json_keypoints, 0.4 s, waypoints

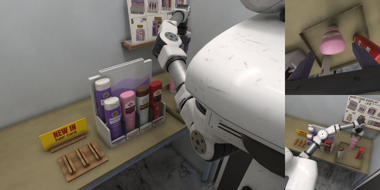R 703 -487 254, 0 0 -100, -33 -95 0, 84. Base. Camera 118 397 701, 57 -59 -57, -72 -70 0
{"arm": {"points": [702.7, -486.4, 373.9, 719.8, -437.5, 253.8, 685.8, -536.0, 254.1]}, "base": [0.0, 0.0, 0.000]}

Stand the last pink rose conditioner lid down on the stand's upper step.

{"arm": {"points": [703.5, -486.9, 337.9, 721.1, -438.2, 217.8, 686.2, -536.4, 218.1]}}
